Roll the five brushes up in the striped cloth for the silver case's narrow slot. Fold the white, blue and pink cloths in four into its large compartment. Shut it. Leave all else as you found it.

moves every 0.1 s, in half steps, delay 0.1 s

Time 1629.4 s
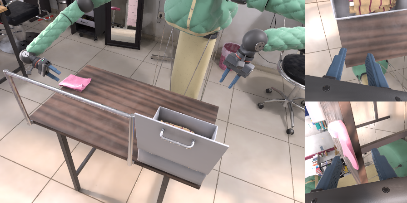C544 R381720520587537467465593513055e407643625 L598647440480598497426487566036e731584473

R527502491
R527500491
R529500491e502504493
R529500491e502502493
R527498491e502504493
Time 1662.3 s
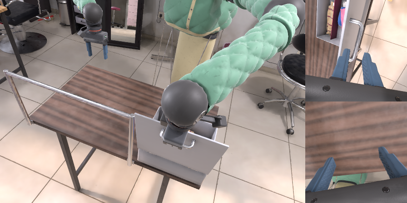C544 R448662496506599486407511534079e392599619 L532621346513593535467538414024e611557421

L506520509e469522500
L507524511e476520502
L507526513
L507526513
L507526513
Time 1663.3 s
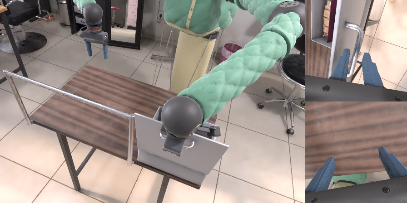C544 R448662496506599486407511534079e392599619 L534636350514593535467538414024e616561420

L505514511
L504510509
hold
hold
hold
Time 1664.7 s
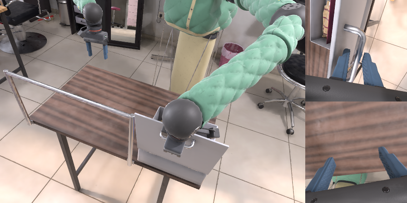C544 R448662496506599486407511534079e392599619 L535639352513593535467538414024e618562420

L501496504500500500497
hold
L503496503498500500497
hold
L503496503500500500497
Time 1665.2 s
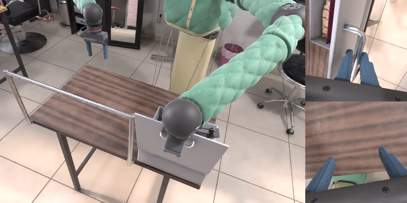C544 R448662496506599486407511534079e392599619 L535639352513593535467537413015e619562420

hold
L500496502500500500497
hold
hold
L501496504
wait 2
L502494510
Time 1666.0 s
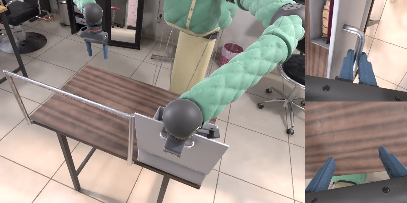C544 R448662496506599486407511534079e392599619 L535639352513593535467538414010e619563420

L506492515498498500500
L507490521
L510488524496498501500
L512488530e504496501
L513488534496500501500e509492502
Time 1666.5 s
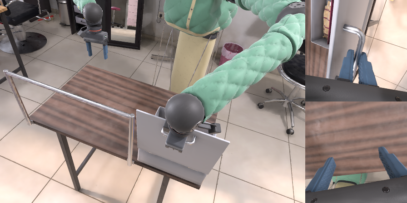C544 R448662496506599486407511534079e392599619 L536638354513593534467536413010e624561420

L514488538497498503500
L514488538497498503500
L514490538496498501500
L514490540496498501500
L514492540496498501500
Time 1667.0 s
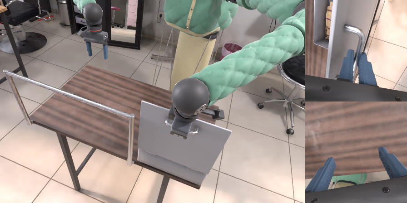C544 R448662496506599486407511534079e392599619 L539636363511595530466532412010e635556421

L514492538497500503500
L514494538497500503500
L514494538496498501500
L514496540496498501500e509494502
L514496538
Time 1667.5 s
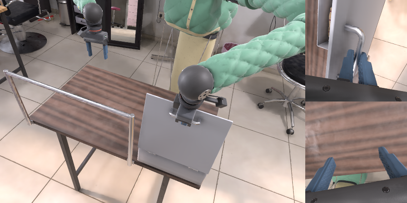C544 R448662496506599486407511534079e392599619 L543636373510596525466527410010e646555423

L514498538497498503500
L512500538
L514500538496498501500
L511502534496498501500
L510502532496498501500
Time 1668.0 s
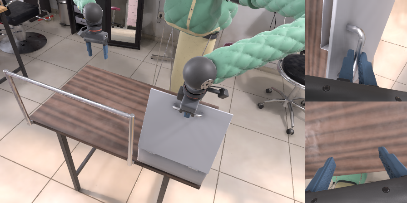C544 R448662496506599486407511534079e392599619 L546637383508597522465524409010e654553425

L509502529
L506500525498500500500
L505500519
L504498517
L503498514499498502500
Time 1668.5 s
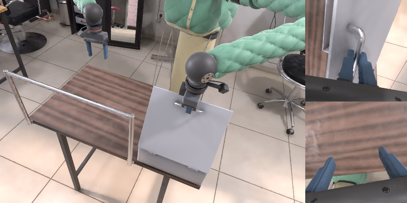C544 R448662496506599486407511534079e392599619 L549639388508598519465521409010e659554426

L502496510
hold
hold
L500496508
L503498514
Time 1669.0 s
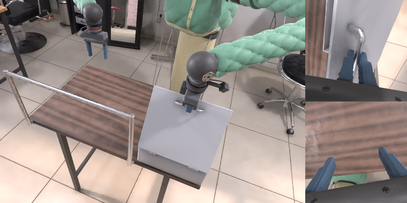C544 R448662496506599486407511534079e392599619 L549639390507598519465520408010e661554427

L505500519498498500500
L508502523e491498498
L509506527496500501500
L509506529
L510510532496498501500
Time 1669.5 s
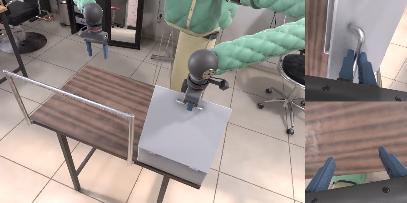C544 R448662496506599486407511534079e392599619 L551641395506599516465517408010e664554428

L511512534497498503500
L511514536497498503500
L511516536496500501500
L511516534496500501500
L510516532496498501500
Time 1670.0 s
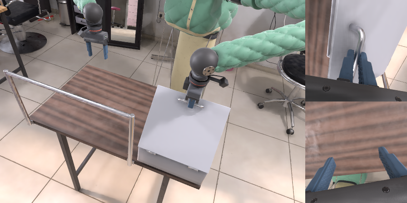C544 R448662496506599486407511534079e392599619 L554646403505599512464513408010e669556429

L510518532496498501500
L510518532497498503500
L510520531497498503500e498504499
L510522531496500501500
L509522529496500501500
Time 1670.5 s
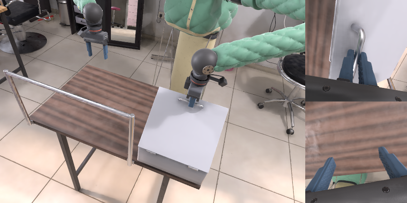C544 R448662496506599486407511534079e392599619 L557652410503600509465509407010e674558430

L509524529497498503500
L509524527497498503500e499526496
L509526527496500501500e503538495
L508526525496500501500
L508528525496498501500
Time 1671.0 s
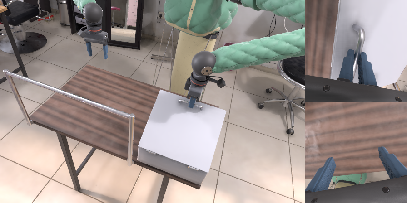C544 R448662496506599486407511534079e392599619 L559660417502600504464504407010e677563431

L508528523496498501500
L508528523497500503500
L505528521497500503500
L507526519496498501500
L504524517496498501500
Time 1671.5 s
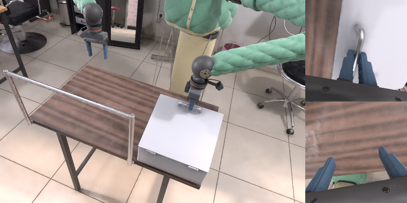C544 R448662496506599486407511534079e392599619 L561669422500600500464500407010e679568431

L504524516
L504522516499500502500
L503522514497500503500
L503520514
L503518512498500500500
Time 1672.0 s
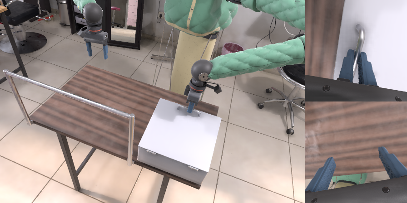C544 R448662496506599486407511534079e392599619 L562677425498600497464496407010e679571431

L503518512498500500500
L502518510498500500500
L502516510498500500500e488524495
L502514508e493528496
L502514508498500500500e490516494
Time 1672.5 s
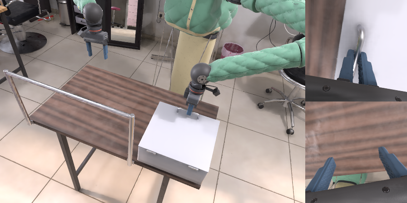C544 R448662496506599486407511534079e392599619 L563682426498600494465494407010e679574431

L501512506e486510493
L501512506e482510492
L501510506500500500500e486506493
L501506506498500500500
R501498504 L501508506
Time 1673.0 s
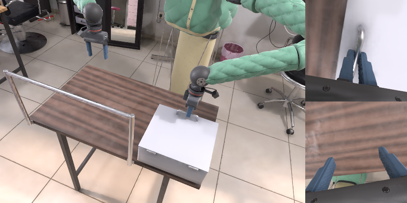C544 R448662496506599486407511534079e392599619 L563686427497600493465493407010e679577431

L501506506
L501504504500500500500
hold
hold
hold
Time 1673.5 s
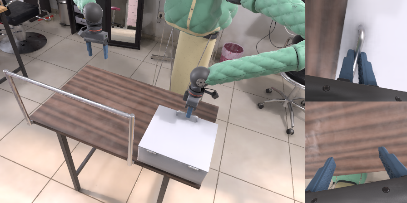C544 R448662496506599486407511534079e392599619 L563688427497600492465492407010e679578431

L501502504500500500520
hold
hold
hold
hold
hold
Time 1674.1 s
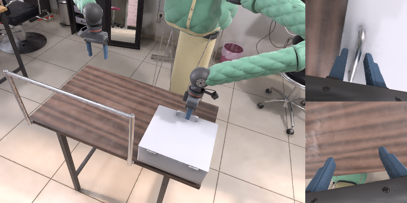C544 R448662496506599486407511534079e392599619 L563688427497600492465492407030e679578431

L499480504500500500540
L499464504500500500540
L501450506500500500529
L504442509
L506440515498506499500
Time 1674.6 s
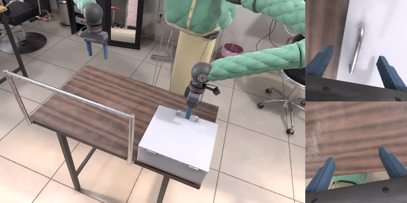C544 R448662496506599486407511534079e392599619 L563681428497600493465492407080e681577432

L508442523498514499500e509476504
L513446534498520499500
L517450543496524499500
L521460548496526499500
L523468548496526499500
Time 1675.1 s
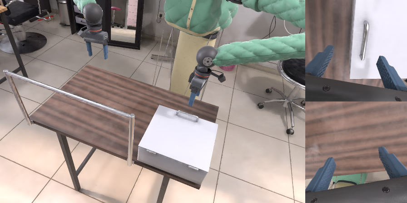C544 R448662496506599486407511534079e392599619 L566667436496599490450489414080e688572435

L520478545496526499500
L519486541496526499500
L518490539496526499500
L518490539496526499500
L518492537498526500500
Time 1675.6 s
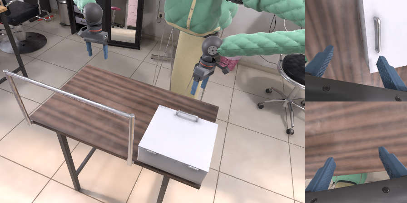C544 R448662496506599486407511534079e392599619 L572663446493599487431486429080e695573440

L517492535498526500500e510498508
L516494531496524501500
L513494528496522501500
L514496523498518500500
L511496518498514500500
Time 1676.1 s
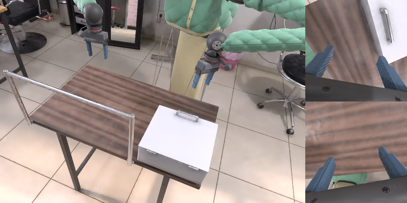C544 R448662496506599486407511534079e392599619 L575662453490599486418484444080e701574444

L508496515498510500500
L505498511498508499500
L502498508
L501496504500502500500
hold
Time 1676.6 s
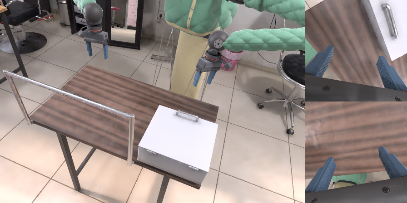C544 R448662496506599486407511534079e392599619 L577662456489598486414484453080e703575445

hold
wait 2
L499498502
L497500503
hold
hold
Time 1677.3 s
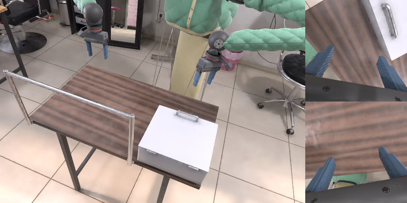C544 R448662496506599486407511534079e392599619 L577662456489598486413483453080e704575445

hold
hold
hold
hold
hold
